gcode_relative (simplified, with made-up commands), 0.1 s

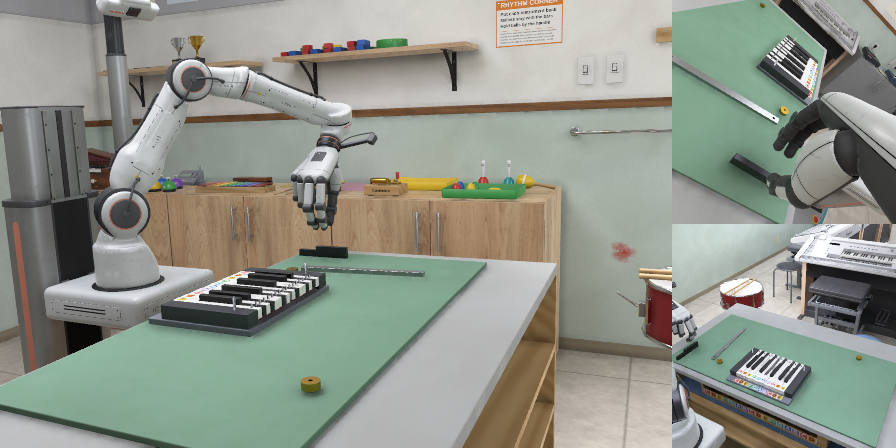R 442 324 108, -1 0 -100, 0 -100 0, 36, tips 21 38 176, 34 95 178, 9 95 178, -14 57 94, -30 55 84. Base. Camera 1200 -1173 387, -43 89 -17, 90 43 -4

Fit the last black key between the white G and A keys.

G91 G1 X-0.5 Y0.0 Z-11.3 A0.0 B-0.5 C0.0 S27.4
